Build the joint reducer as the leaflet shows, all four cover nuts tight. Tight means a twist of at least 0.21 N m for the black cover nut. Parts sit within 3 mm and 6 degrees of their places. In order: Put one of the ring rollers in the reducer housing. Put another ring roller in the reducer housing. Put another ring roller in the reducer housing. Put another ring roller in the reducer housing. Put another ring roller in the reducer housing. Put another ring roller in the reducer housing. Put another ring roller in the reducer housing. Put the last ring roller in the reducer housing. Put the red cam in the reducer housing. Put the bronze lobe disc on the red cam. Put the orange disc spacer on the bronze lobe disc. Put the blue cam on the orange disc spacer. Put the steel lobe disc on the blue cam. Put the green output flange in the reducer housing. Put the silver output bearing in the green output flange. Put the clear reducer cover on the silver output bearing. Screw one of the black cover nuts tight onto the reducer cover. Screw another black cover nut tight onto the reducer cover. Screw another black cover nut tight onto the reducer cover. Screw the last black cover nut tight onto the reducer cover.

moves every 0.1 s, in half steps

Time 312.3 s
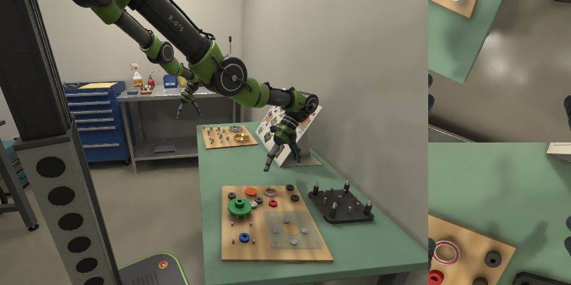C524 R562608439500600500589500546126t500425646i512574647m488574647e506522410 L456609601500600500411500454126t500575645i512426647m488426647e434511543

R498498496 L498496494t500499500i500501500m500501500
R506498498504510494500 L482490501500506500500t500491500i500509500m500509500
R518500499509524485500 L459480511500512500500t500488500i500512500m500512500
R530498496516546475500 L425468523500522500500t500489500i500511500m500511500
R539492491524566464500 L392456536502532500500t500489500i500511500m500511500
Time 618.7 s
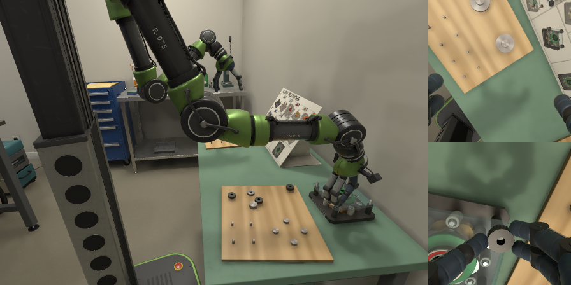C524 R589610386491599495413489451022t500479645i512518646m488519646e493540376 L516553529515598508587490452111t500565646i512436647m488436647e433545489

R494492502500370500500t500498500i500503500m500504500
R496496502502360500500t500499500i500503500m500503500
R496496502502358500500m500501500
R498496502502356500500t500500499
R496496502502356500500
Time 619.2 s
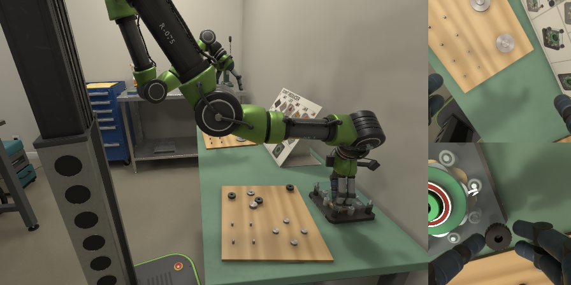C524 R589609386500599488495488401028t500477645i512521646m488522646e502536374 L516553529515598508587490452111t500565646i512436647m488436647e433545489

R496498500502356500500t500501499
R496498500502358500500
R496496500502358502500
R496496498500358502500
R496496498500356502500
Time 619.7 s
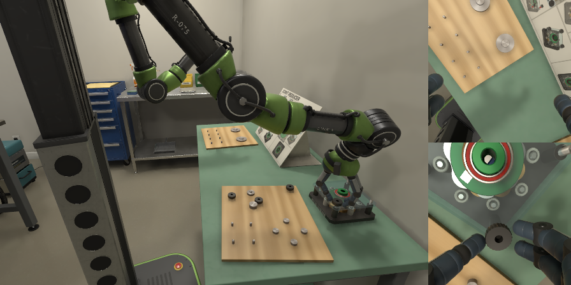C524 R589609386510599494583488446027t500477645i512522646m488522646e513529376 L516553529515598509587490452111t500565646i512436647m488436647e433545489

R496496498500356502500
R496496498498356502500
R496496496498358500500
R498496498498358500500
R498498498498358500500t500499501
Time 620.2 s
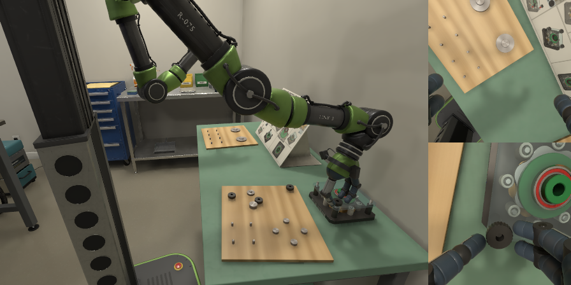C524 R589609385511599506589488544027t500477645i512522646m488522646e516526380 L516553529515598509587490452111t500565646i512436647m488436647e433545489

R498498498498356500500i500501500m500501500
R498498498498356500500t500498500i500502500
R498498498498356500500t500499500
R500500498498356500500m500501500
R500502498498358498500
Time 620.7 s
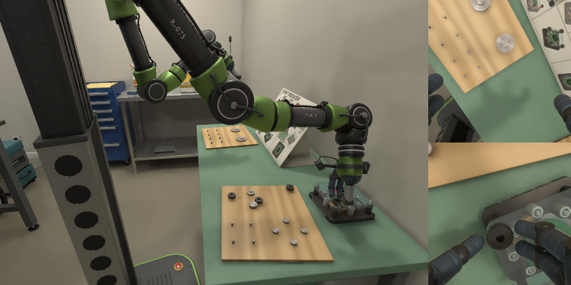C524 R589609385500599512506488599030t500476645i512523646m488523646e508532382 L516553529515598508587490452111t500565646i512436647m488436647e433545489

R500504498498366498500
R500506500498382496500
R500504498498418496500
hold
hold
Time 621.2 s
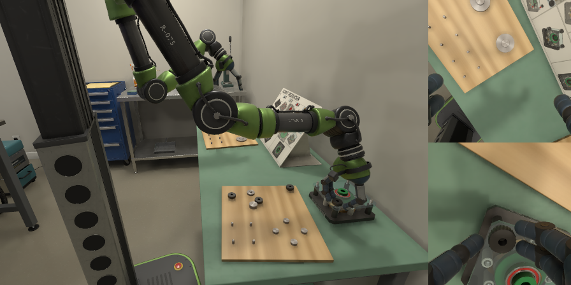C524 R589610385495599509444490582030t500476645i512523646m488523646e499537381 L516553529515598508587490452111t500565646i512436647m488436647e433545489

hold
hold
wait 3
R496498502
hold
hold
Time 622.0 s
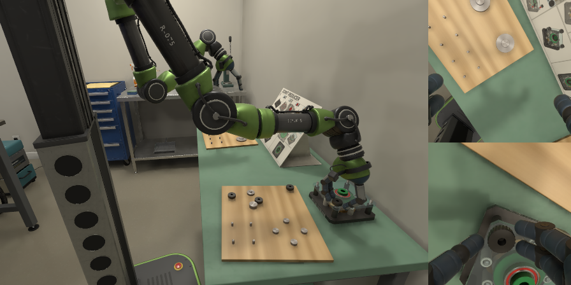C524 R589610385495599509444490582030t500476645i512523646m488523646e498538381 L516553529515598508587490452111t500565646i512436647m488436647e433545489

hold
hold
Rt500505500i500496500m500496500
hold
Rt500505500i500496500m500496500
Rt500499500i500496500m500496500
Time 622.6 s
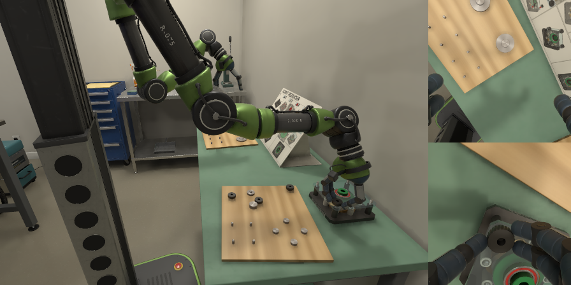C524 R589610385495599509444490582023t500479646i512519646m488519646e498538381 L516553529515598508587490452111t500565646i512436647m488436647e433545489

Rt500499500i500496500m500496500
Ri500496500m500501500
R498498498500520500500t500504499i500499499m500499499
R496498498500558502500t500508497i500496498m500495498
R496498498502596502500t500511497i500494498m500492498
R496498500500624500500t500510497i500494498
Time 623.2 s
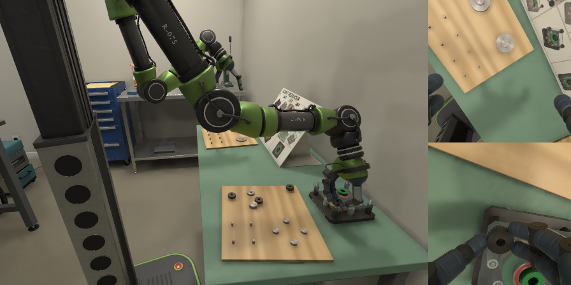C524 R589610385497599511468489594020t500480645i512517646m488518646e501536382 L516553529515598508587490452111t500565646i512436647m488436647e433545489

R496498500500640500500t500511496i500494498m500492497
R496498500498648500500i500493498
R496498500500650502500
R496496500500650502500
R496496500500650502500
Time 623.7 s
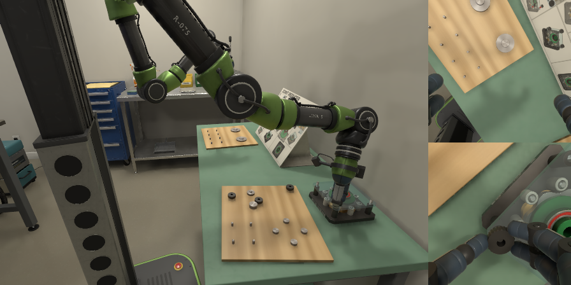C524 R589611386508599508565488575019t500481645i512516646m488518646e513528382 L516553529516598508587490452111t500565646i512436647m488436647e433545489

R496496500500650502500
R498496502502650502500
R498496502502650502500
R498496502504650502500
R498498502504650502500
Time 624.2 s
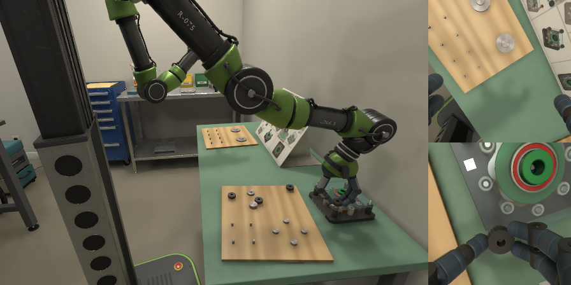C524 R589611386511599497597488478019t500481645i512516646m488518646e517526378 L516553529515598508587490452111t500565646i512436647m488436647e433545489

R500498502504650500500
R500498500502652500500
R500496500502652500500
R500498500504652500500
R500498500504650498500
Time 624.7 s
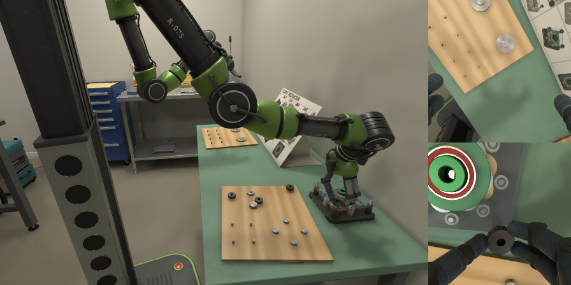C524 R589611386502599488525488404019t500481644i512516646m488518646e508533375 L516553529515598508587490452111t500565646i512436647m488436647e433545489

R500498498504650498500
R500498498502650498500
R498498498502652498500
R498498498502646498500
R498498498502636496500
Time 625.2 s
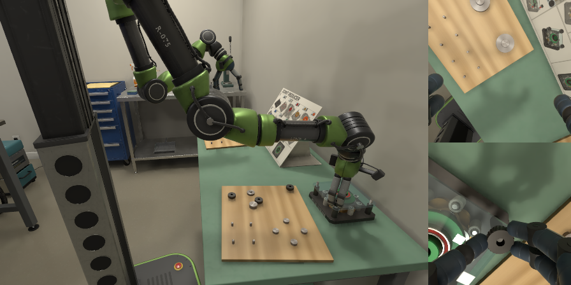C524 R589611386491599493427488433019t500480645i512516646m488517646e496539375 L516553529515598508587490452111t500565646i512436647m488436647e433545489

R500496498500606496500
R500496500500564496500
hold
hold
hold
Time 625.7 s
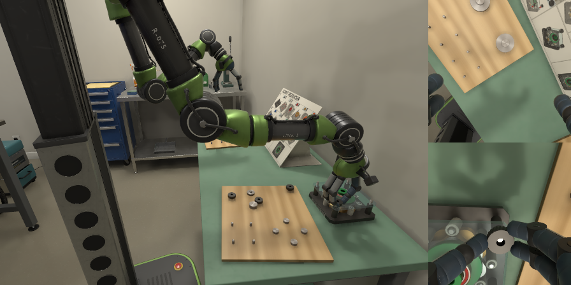C524 R589611386490599498404490474019t500481645i512516646m488517646e493540376 L516553529515598509587490452111t500565646i512436647m488436647e433545489

hold
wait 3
Rt500509497i500494498
R498494500500488500500t500505499i500497499m500496499
R496492502500468500500t500499500i500501500m500501500
R496490502500430500500t500498500i500502500m500502500
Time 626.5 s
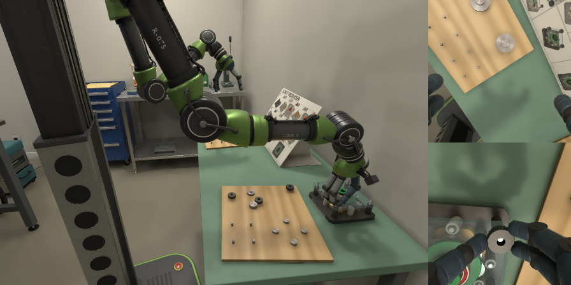C524 R589610386490599497406490467021t500480645i512517646m488518646e493540376 L516553529515598509587490452111t500565646i512436647m488436647e433545489

R494490502500396500500t500497500i500502500m500503500
R494492502500372500500i500502500m500503500
R496496502502360498500m500502500
R498496502502356498500
R498498500502356500500i500503500m500501500
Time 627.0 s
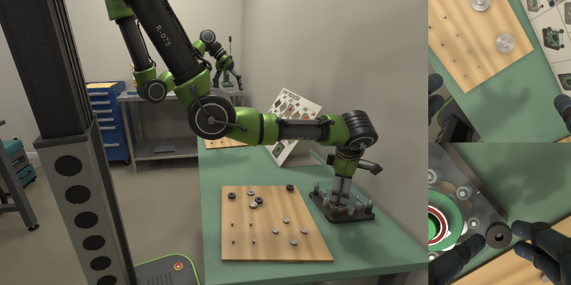C524 R589609386497599489465489407026t500477645i512520646m488521646e499537375 L516553529516598508587490452111t500565646i512436647m488436647e433545489

R496498500502356500500t500499500m500501500
R496498500502356500500i500503500m500502500
R496496500500358502500
R496496498500358502500t500499500
R494496498500358502500
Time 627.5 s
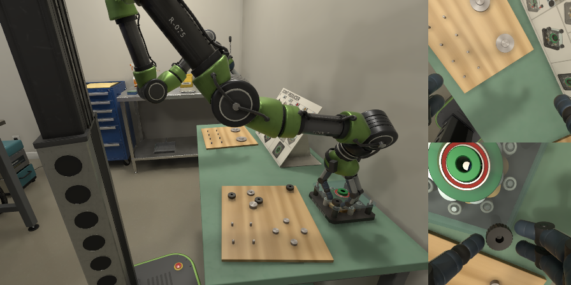C524 R589609386508599492563488423030t500476645i512523646m488523646e511530375 L516553529515598509587490452111t500565646i512436647m488436647e433545489

R494498498500356502500
R494498498500356502500
R496496498498356500500
R496496496498358500500
R498496498498358500500
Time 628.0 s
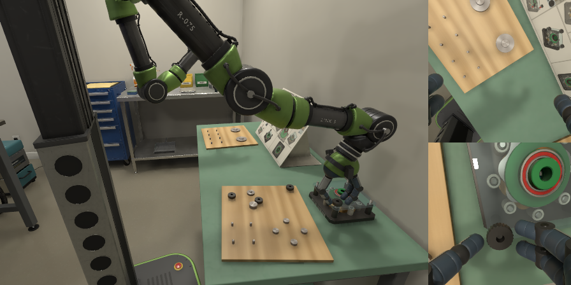C524 R589609386512599502598488515031t500475645i512523646m488523646e517526379 L516553529515598509587490452111t500565646i512436647m488436647e433545489

R498498496498358500500
R500498498498356500500
R500498496498356500500
R500498498496356500500
R498500498496356498500
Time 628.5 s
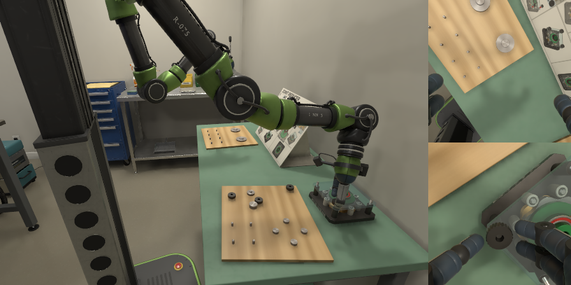C524 R589609385504599511536488592031t500475645i512523646m488523646e510531382 L516553529515598508587490452111t500565646i512436647m488436647e433545489

R500502500498358498500
R500504500498366498500
R500504498498382498500
R500504498498418498500
hold
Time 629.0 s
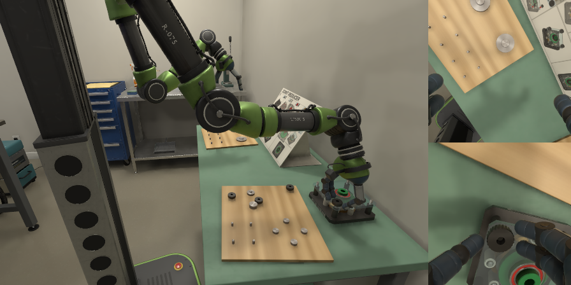C524 R589610385494599509450489586031t500475645i512523646m488523646e499537381 L516553529515598508587490452111t500565646i512436647m488436647e433545489

hold
hold
hold
hold
Rt500504500i500496500m500496500
hold
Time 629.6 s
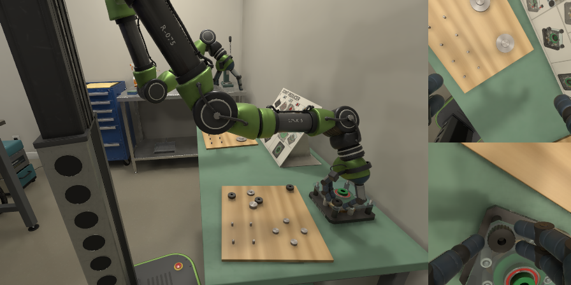C524 R589610385494599508444490582027t500477645i512522646m488522646e498537381 L516553529515598508587490452111t500565646i512436647m488436647e433545489

Rt500504500i500496500
Rt500504500i500496500m500496500
Rt500504500i500495500
Rt500499500i500500501m500501500
Rt500504499i500497499m500498500
Rt500508497i500494497m500494498
Rm500494498
Rt500506498i500496499m500496499
R496498500502520500500t500506498i500495499m500495499
R496498500502558500500
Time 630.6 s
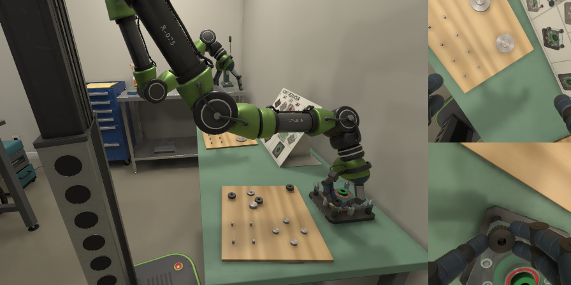C524 R589610385495599509446490584020t500481645i512518646m488519646e499537381 L516553529515598508587490452111t500565646i512436647m488436647e433545489

R494498500502596500500i500495498m500495498
R494498500500624500500t500507497
R494498500498640500500t500509497i500494498m500495498
R494498500498648502500t500510497m500494498
R494498500500650502500t500511497i500494498
